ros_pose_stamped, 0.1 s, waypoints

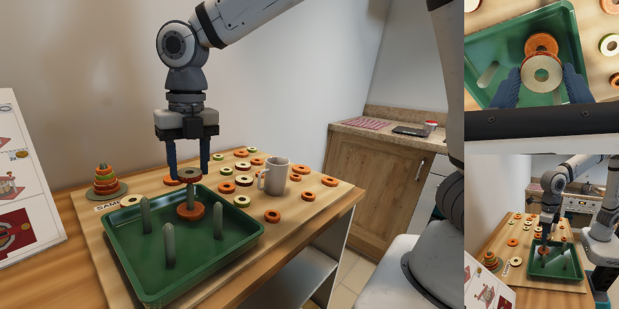R 475 291 120, -1 -1 -100, -24 -97 1, 52. Base. Camera 120 501 306, 69 -63 -34, -66 -75 4
pose: {position: {x: 0.4751, y: 0.2912, z: 0.1199}, orientation: {x: 0.992, y: -0.123, z: -0.004, w: 0.004}}
gripper: {position: 0.0515}
base: {forward: 0.0000, left: 0.0000, turn_left: 0.000}

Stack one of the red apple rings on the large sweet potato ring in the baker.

pose: {position: {x: 0.4745, y: 0.2913, z: 0.0667}, orientation: {x: 0.992, y: -0.122, z: -0.005, w: 0.003}}
gripper: {position: 0.0501}
base: {forward: -0.0006, left: -0.0001, turn_left: 0.001}
